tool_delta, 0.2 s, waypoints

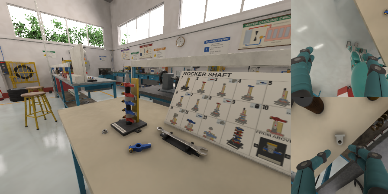R 693 148 124, 0 100 -2, 4 2 100, 44, tips 0 -31 145, 12 30 147, -12 30 147. L -366 -62 102, -1 100 0, 100 1 7, 126, tips 0 75 145, 12 -74 147, -12 -74 147. Base. Head 5 15. Camera 282, 0 26 97, 100 0 0

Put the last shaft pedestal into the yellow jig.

R501500547500500500501t500500500i500500500m500500500 L500500500 B500500500
